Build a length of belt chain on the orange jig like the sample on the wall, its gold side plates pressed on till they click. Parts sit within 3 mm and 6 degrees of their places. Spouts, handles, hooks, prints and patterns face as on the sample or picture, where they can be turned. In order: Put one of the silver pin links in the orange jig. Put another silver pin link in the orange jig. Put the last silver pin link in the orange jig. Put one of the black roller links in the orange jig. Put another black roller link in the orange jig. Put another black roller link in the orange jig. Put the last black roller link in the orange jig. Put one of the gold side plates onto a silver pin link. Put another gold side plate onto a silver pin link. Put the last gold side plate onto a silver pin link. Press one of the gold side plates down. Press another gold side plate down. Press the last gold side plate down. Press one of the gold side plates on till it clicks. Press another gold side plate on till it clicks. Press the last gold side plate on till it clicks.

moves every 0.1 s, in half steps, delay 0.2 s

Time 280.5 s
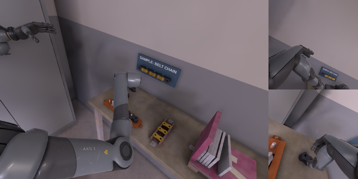C537 R497628415508598520463485592035t517521623i526573625m506572624r487540566e495601297 L384552425596519479473539412096t517513622i529394623m506393625r482393621e280566343

hold
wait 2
R501506502491500505500
R501516504481500508500
R501522507475500510500
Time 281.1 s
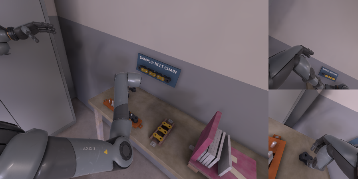C537 R497628415508598520463485591035t517521623i526573625m506572624r487540566e494601297 L384552425596519479472539412096t517513622i529394623m506393625r482393621e280566343

R501522507475500510500
R500522503484498505500
R500520500494500502500t500502500i500497500m500498500
R502512499t500504500i500495500m500495500
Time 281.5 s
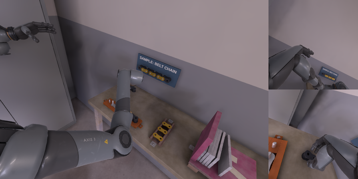C537 R497632416501600503463498593035t517521623i526573625m506572624r487540566e493597306 L384552425596519479472539412096t517513622i529394623m506393625r482393621e280566343

R500504500
Rt500504500i500495500m500495500
Ri500495500m500495500
Rt500503500i500495500m500495500
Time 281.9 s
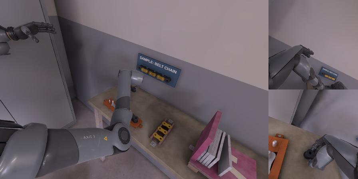C537 R497635415500600500463500593028t517524623i525569625m506568624r487540566e492597307 L384552425596519479472539412096t517513622i529394623m506393625r482393621e280566343

Rt500503500i500495500m500495500
Rt500499500i500497500m500495500
Rt500503499i500498499m500499499
Rt500509498i500497498m500498498r500500498
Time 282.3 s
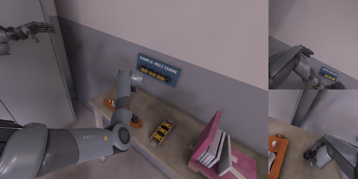C537 R497635416500600500463500593020t517527623i525564625m506563625r487540566e492597307 L384552425596519479472539412096t517513622i529394623m506393625r482393621e280566343

Rt501513497i500496498m500497498r500500497
R500500500
Ri500495499m500496499r500500497
R499496498r500500497
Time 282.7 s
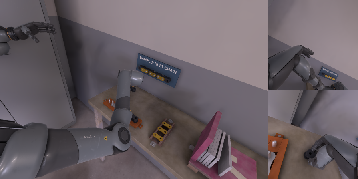C537 R497635416500600500463500593016t517529623i525562624m506562624r487540565e492597307 L384552425596519479472539412096t517513622i529394623m506393625r482393621e280566343

R499482498m500496498r500500497
R500468497i500494499m500495498r500500497
R499462488504510499500
R496464478510522500500t501509498m500496499r500501497
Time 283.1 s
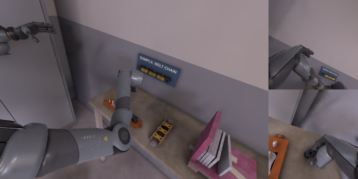C537 R497633415500600500463500593015t517530623i525562624m506561624r487540561e493596307 L384552425596519478472539412096t517513622i529394623m506393625r482393621e280566343

R492466471512528499500
R491468466513532497500
R490470465514532499500r500501499
R489472466514532499500
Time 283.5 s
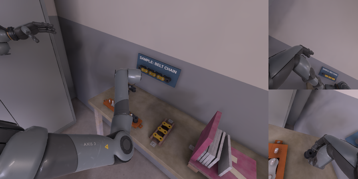C537 R496627412501600506476495597015t517530623i525561624m506561624r487541558e495599299 L384552425596519478472539412096t517513622i529394623m506393625r482393621e280566343

R489476466514532499500
R489480466512534499500
R490484467508534501500
R491488469504532502500
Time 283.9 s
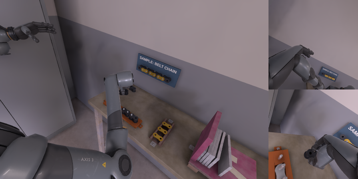C537 R494620404505598517501483599015t517529623i525561624m506561624r487542557e494606287 L384552425596519478472539412096t517513622i529394623m506393625r482393621e280566343

R491490469497532505500
R492494471489532509500
R492500471486532511500
R491502472486530511500
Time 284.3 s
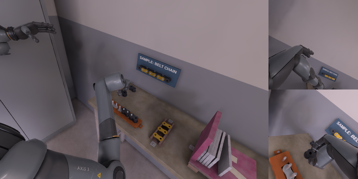C537 R492617397508598518526481595015t517529623i525561624m506561624r487542557e490611283 L384552425596519478472539412096t517513622i529394623m506393625r482393621e280566343

R492504473487530510500e493504513
R492506471486532511500e493504513
R492508471486532511500
R493510475487530510500
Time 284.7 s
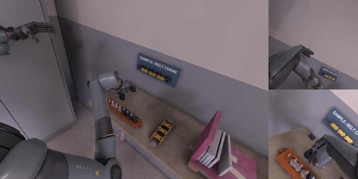C537 R490618390502600507549493587015t517529623i525561624m506561624r487542557e488612285 L384552425596519479472539412096t517513622i529394623m506393625r482393621e280566343

R495514481489520506500
R496516488492510503500
R498512494
hold
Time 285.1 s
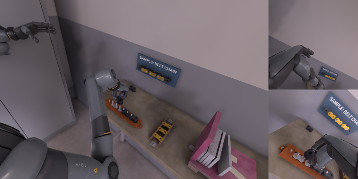C537 R488621385496600498567504574015t517529623i525561624m506561624r487542557e485614287 L384552425596519479472539412096t517513622i529394623m506393625r482393621e280566343

hold
hold
R500506503
R500512503498502501500
R500514500
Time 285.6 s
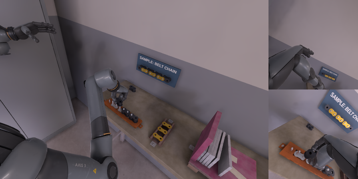C537 R488622384495600497568506573015t517529623i525561624m506561624r487542557e484614287 L384552425596519479472539412096t517513622i529394623m506393625r482393621e280566343

R500512500
R500512500
R500510500
hold
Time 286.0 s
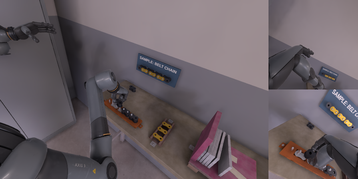C537 R488625384494600496568507573015t517529623i525561624m506561624r487542557e484615287 L384552425596519479472539412096t517513622i529394623m506393625r482393621e280566343

R499502498
hold
hold
R500510500
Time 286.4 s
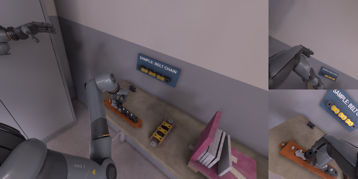C537 R488627384494600496568507573015t517530623i525561624m506561624r487542557e483615286 L384552425596519479472539412096t517513622i529394623m506393625r482393621e280566343

R500522500
R500526500
R500522500t501508498i500496499m500497499r500501500
R502514499t500503500i500499500m500499500
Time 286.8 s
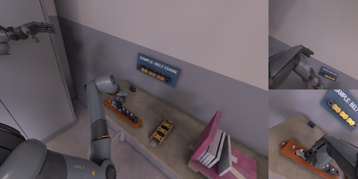C537 R488629384494600496568507573015t517530623i525561624m506561624r487542557e483616285 L384552425596519479472539412096t517513622i529394623m506393625r482393621e280566343

Rt500499500i500501500m500501500r500499500
R500500500t500499500i500501500m500501500r500499500
Rt500498500i500502500m500502500
Rt500498500i500502500m500503500
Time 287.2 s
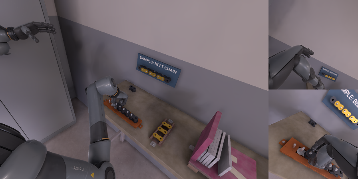C537 R488633384494600496568507573017t517528623i525562625m506561624r486542557e483616284 L384552425596519478472539412096t517513622i529394623m506393625r482393621e280566343

Rt500495500i501507500m500508500r500500502
Rt500494500i501508500m500508500r500499505
Rt500496500m500506500r500498506
Rm500503500r500499506
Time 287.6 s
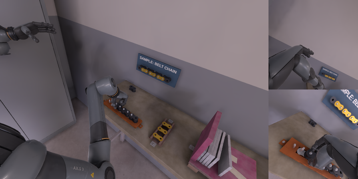C537 R488633384494600496568507573024t516525623i525565625m506566624r487542557e483616284 L384552425596519479472539412096t517513622i529394623m506393625r482393621e280566343

R500498500i500502500m500502500r500500505
R500484500
R500466500r500500502
R503452508502500499500
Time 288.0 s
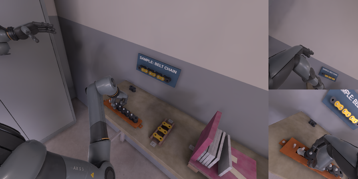C537 R488632384494600496568507573034t516521623i526572625m506572624r487540565e483616285 L384552425596519479472539412096t517513622i529394623m506393625r482393621e280566343

R508446519508500497500
R513456536518502491500
R521470550527502486500
R523480556532500483500
